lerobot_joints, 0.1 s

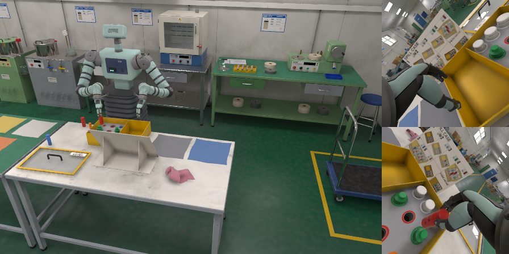R joints 43 12 -42 98 50 -104 70, 471 24 205, 0 0 -100, 93 36 0, 22, tips 13 22 104, 18 56 105, 3 57 105. L joints 3 40 -4 129 59 -104 62, 389 310 198, 0 0 -100, -100 -5 -1, 60, tips 13 -3 105, 17 -76 105, 3 -76 105. Torso joints 369. Base. Camera 2229 1109 1232, -85 -18 -50, -22 98 1
{"right_j1.pos": 43.1, "right_j2.pos": 12.1, "right_j3.pos": -42.0, "right_j4.pos": 98.3, "right_j5.pos": 49.6, "right_j6.pos": -103.9, "right_j7.pos": 70.2, "right_grip.pos": 27, "right_thumb_x.pos": 13.4, "right_thumb_y.pos": 21.6, "right_thumb_z.pos": 104.3, "right_index_x.pos": 17.9, "right_index_y.pos": 56.0, "right_index_z.pos": 105.0, "right_middle_x.pos": 3.2, "right_middle_y.pos": 56.6, "right_middle_z.pos": 105.3, "left_j1.pos": 2.7, "left_j2.pos": 40.4, "left_j3.pos": -3.8, "left_j4.pos": 129.3, "left_j5.pos": 59.3, "left_j6.pos": -103.7, "left_j7.pos": 62.2, "left_grip.pos": 75, "left_thumb_x.pos": 12.5, "left_thumb_y.pos": -2.9, "left_thumb_z.pos": 104.6, "left_index_x.pos": 17.4, "left_index_y.pos": -75.9, "left_index_z.pos": 105.3, "left_middle_x.pos": 3.2, "left_middle_y.pos": -75.9, "left_middle_z.pos": 105.1, "t1.pos": 369.3, "forward.pos": 0.0, "left.pos": 0.0, "turn_left.pos": 0.0}

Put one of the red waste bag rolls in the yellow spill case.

{"right_j1.pos": 47.1, "right_j2.pos": 11.9, "right_j3.pos": -48.7, "right_j4.pos": 95.7, "right_j5.pos": 49.6, "right_j6.pos": -101.2, "right_j7.pos": 76.1, "right_grip.pos": 9, "right_thumb_x.pos": 14.3, "right_thumb_y.pos": 39.9, "right_thumb_z.pos": 98.8, "right_index_x.pos": 17.7, "right_index_y.pos": 46.5, "right_index_z.pos": 102.2, "right_middle_x.pos": 3.6, "right_middle_y.pos": 48.7, "right_middle_z.pos": 102.4, "left_j1.pos": 2.6, "left_j2.pos": 40.3, "left_j3.pos": -4.0, "left_j4.pos": 129.2, "left_j5.pos": 59.1, "left_j6.pos": -103.5, "left_j7.pos": 62.1, "left_grip.pos": 75, "left_thumb_x.pos": 12.6, "left_thumb_y.pos": -2.7, "left_thumb_z.pos": 104.6, "left_index_x.pos": 17.6, "left_index_y.pos": -75.0, "left_index_z.pos": 105.9, "left_middle_x.pos": 3.2, "left_middle_y.pos": -76.0, "left_middle_z.pos": 105.0, "t1.pos": 370.3, "forward.pos": 0.2, "left.pos": -0.1, "turn_left.pos": 0.0}
